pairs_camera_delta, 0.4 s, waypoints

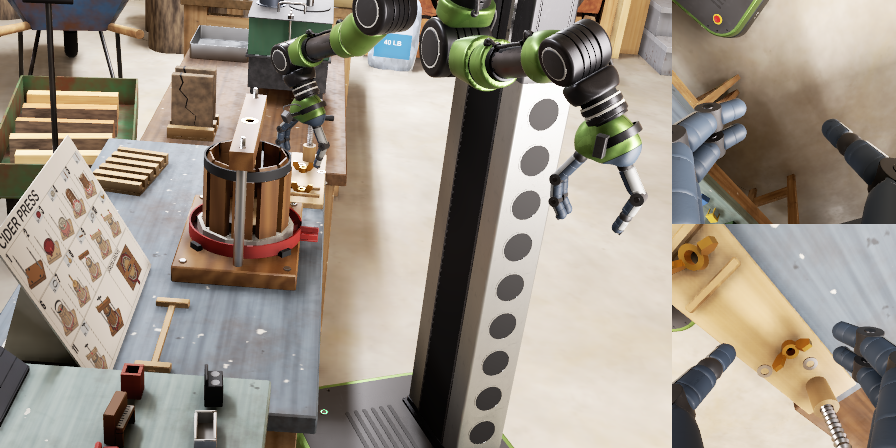R -84 -168 2198, -17 85 50, -80 -42 44, 82, tips 0 -50 145, 12 48 146, -12 49 147. L 367 -13 1321, -8 89 44, 84 30 -45, 63, tips 0 41 145, 12 -39 146, -12 -39 146. Base. Camera 905, 8 -89 -44

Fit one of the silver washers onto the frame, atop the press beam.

R: position x=+19 y=-1 z=-8 rotation rx=-6.3 ry=+51.2 rz=+24.9 grip=-38 thumb thumb_x=+0 thumb_y=+20 thumb_z=-16 index index_x=+0 index_y=-20 index_z=-16 middle middle_x=+0 middle_y=-20 middle_z=-16 | L: position x=+0 y=+0 z=+0 grip=+1 thumb thumb_x=+0 thumb_y=+0 thumb_z=+0 index index_x=+0 index_y=+0 index_z=+0 middle middle_x=+0 middle_y=+0 middle_z=+0 | base forward=+0 left=+0 turn_left=+0.0
